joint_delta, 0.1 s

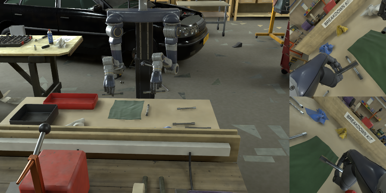R joints 54 -1 -50 115 8 -78 -14, 431 -195 927, 0 0 -100, 99 17 0, 4, tips 17 33 107, 18 58 108, 6 45 63, -10 43 56, -22 42 51. L joints -22 -1 -3 120 -12 -83 17, 401 86 948, 0 1 -100, -100 9 0, 10, tips 16 -33 124, 24 -57 125, 6 -58 124, -10 -43 56, -22 -41 51. Torso joints 673. Base. Camera 2171 128 1744, -90 -5 -43, -5 100 -1

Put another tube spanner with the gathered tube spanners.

R497498497503494499504496t500506497i501493497m500499500r500499500l501499501 L503496503503504502496490t507461480i495523489m500514493r500500500l501500500 B503489500
